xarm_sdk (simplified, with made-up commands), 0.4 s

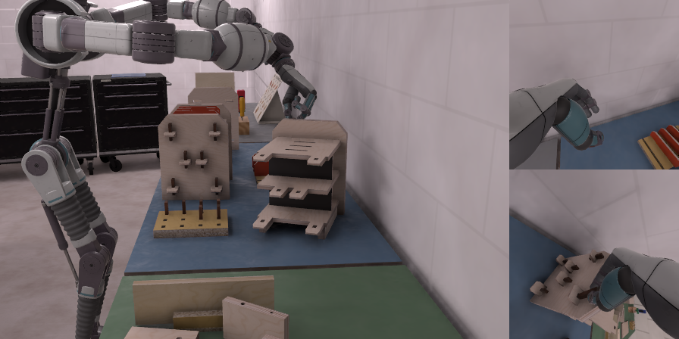R 787 -419 283, -34 -44 -83, 88 -46 -11, 0, tips 21 46 152, 24 70 154, 9 56 78. L 811 356 416, -1 -47 -88, -100 2 -1, 42, tips 21 -27 153, 34 -89 154, 9 -89 154. Base. Camera 549 -2011 565, 7 96 -26, 100 -7 -1
right.set_servo_cartesian([786.7, -419.1, 283.1, -172.3, 32.8, 66.5])
right.set_gripper_position(0)
right.move_thumb(21.3, 46.1, 152.5)
right.move_index(24.5, 69.5, 154.3)
right.move_middle(8.8, 56.0, 78.3)
left.set_servo_cartesian([811.3, 356.0, 415.9, -179.6, -28.1, -91.6])
left.set_gripper_position(299)
left.move_thumb(21.0, -26.6, 153.3)
left.move_index(33.8, -89.0, 154.4)
left.move_middle(9.5, -88.8, 154.1)
base.move(0.0, 0.0, 0.0)

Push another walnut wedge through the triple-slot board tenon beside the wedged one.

right.set_servo_cartesian([778.1, -415.6, 281.9, -185.7, 31.7, 59.3])
right.move_thumb(25.1, 62.8, 146.6)
right.move_index(27.4, 53.6, 148.2)
left.set_servo_cartesian([811.6, 355.9, 415.6, -179.6, -28.1, -91.5])
left.set_gripper_position(301)
left.move_thumb(21.1, -26.6, 153.3)
left.move_middle(9.7, -88.6, 154.8)
base.move(-0.1, -0.1, 0.0)
